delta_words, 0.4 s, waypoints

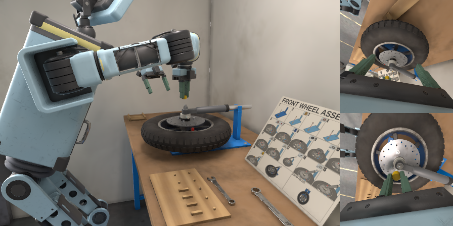R 62 196 1098, -2 100 0, 69 1 72, 21. L -57 190 1241, 35 86 -36, 72 0 70, 110. Base. Camera 449, 0 25 97, 100 2 0

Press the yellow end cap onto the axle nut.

R right 6 up 8 away 13 tipaway 0 close 21 L up 1 tipaway 0 B500500500
